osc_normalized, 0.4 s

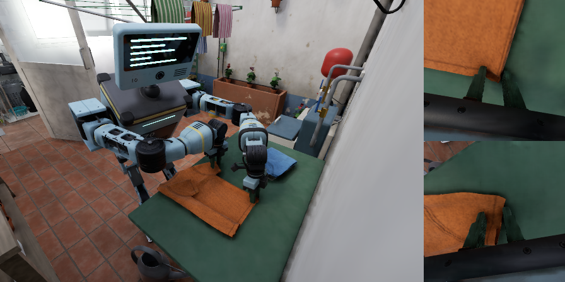R 415 149 795, 0 1 -100, 9 100 1, 28. L 672 122 795, 15 1 -99, -15 99 -1, 27. Base. Camera 917 -379 1409, -59 59 -55, 69 72 3

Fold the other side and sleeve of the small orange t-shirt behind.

[-0.004, -0.028, -0.004, 0.001, -0.003, 0.000, 0.68, 0.004, -0.030, 0.003, -0.004, 0.001, -0.003, 0.71, 0.000, 0.000, 0.000]
